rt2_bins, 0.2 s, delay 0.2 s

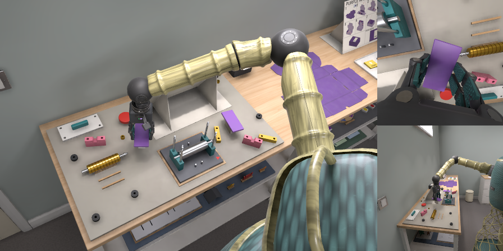R 737 -154 137, 0 0 -100, 60 80 0, 55. Base. Camera 130 248 1097, 43 -46 -78, -65 -76 10

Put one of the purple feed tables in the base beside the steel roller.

0 117 122 161 127 129 103 155 128 128 128
